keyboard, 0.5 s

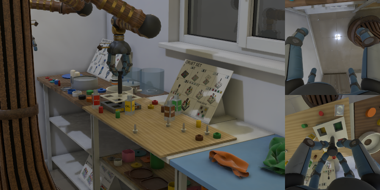R -129 480 2348, 1 100 0, 47 0 88, 44, tips 0 -32 179, 32 0 179, 0 32 179, -32 0 179. L -772 389 2687, 0 100 0, 94 0 -33, 195, tips 0 110 179, 110 0 179, 0 -110 179, -110 0 179. Base. Camera 698, 0 25 97, 100 0 0

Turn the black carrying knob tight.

R> q56 x1
